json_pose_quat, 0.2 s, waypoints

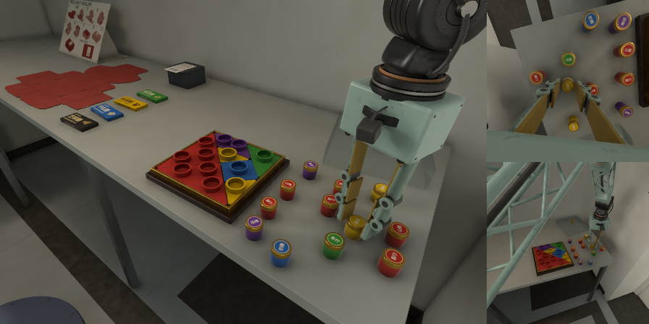R 617 -697 869, 0 0 -100, 34 94 0, 42. Base. Camera 203 -745 1236, 65 50 -57, 61 -79 1
{"arm": {"position": [0.617, -0.697, 0.869], "rotation": [0.001, -0.174, -0.985, 0.000], "gripper": 0.042}, "base": [0.000, 0.000, 0.000]}

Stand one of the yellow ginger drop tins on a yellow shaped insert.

{"arm": {"position": [0.617, -0.697, 0.864], "rotation": [-0.001, -0.174, -0.985, 0.001]}}
